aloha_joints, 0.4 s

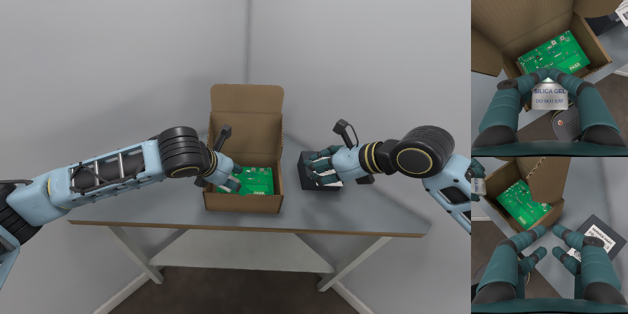R joints 25 56 -23 123 68 -69 87, 497 -173 186, 46 48 -74, 72 -70 0, 8, tips 19 -12 131, 19 12 131, -19 12 131, -19 -12 131. L joints 60 39 -68 122 46 -79 135, 485 42 163, 49 -28 -82, -50 -86 -1, 0, tips 19 5 131, 19 -8 130, -19 -35 131, -19 37 131. Torso joints 721. Base. Head 3 47. Camera 133 3 601, 68 4 -73, 5 -100 0
[1.041, 0.678, -1.182, 2.121, 0.805, -1.376, 2.353, 0.00, 0.019, 0.005, 0.131, 0.019, -0.008, 0.130, -0.019, -0.035, 0.131, -0.019, 0.037, 0.131, 0.442, 0.977, -0.409, 2.149, 1.195, -1.200, 1.523, 0.07, 0.019, -0.012, 0.131, 0.019, 0.012, 0.131, -0.019, 0.012, 0.131, -0.019, -0.012, 0.131, 0.721, 0.000, 0.000, 0.000, 0.054, 0.819]

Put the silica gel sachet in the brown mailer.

[1.034, 0.466, -1.250, 1.803, 0.718, -1.259, 2.293, 0.00, 0.019, 0.004, 0.130, 0.019, -0.005, 0.129, -0.019, -0.031, 0.131, -0.019, 0.033, 0.131, 0.438, 0.978, -0.408, 2.151, 1.196, -1.197, 1.523, 0.07, 0.019, -0.013, 0.131, 0.019, 0.012, 0.131, -0.019, 0.012, 0.131, -0.019, -0.012, 0.131, 0.722, 0.000, 0.000, 0.000, 0.054, 0.819]
